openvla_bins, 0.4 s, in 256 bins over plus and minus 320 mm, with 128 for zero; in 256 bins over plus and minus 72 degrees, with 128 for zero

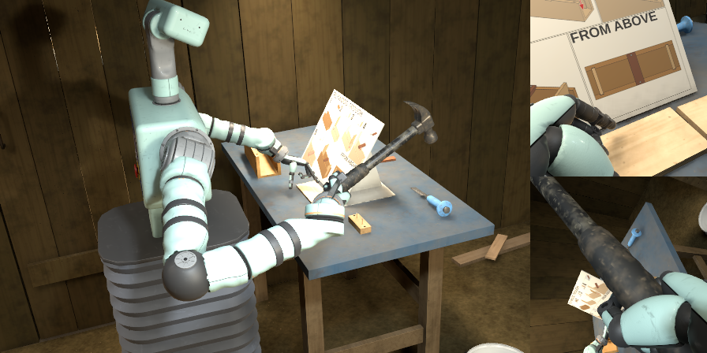R 140 -2 1382, -29 -65 70, 69 36 63, 0, tips 33 56 80, 18 29 62, -2 29 60. L 135 24 2134, 24 96 -12, -95 20 -24, 61, tips 12 11 103, 13 -89 104, 5 -37 63. Base. Camera 973, -8 -90 -42

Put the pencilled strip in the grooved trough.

128 128 128 128 128 128 0 128 128 128 128 128 128 128 128 128 138 134 128 128 128 128 192 128 128 128 128 128 128 128 128 128 128 128 128
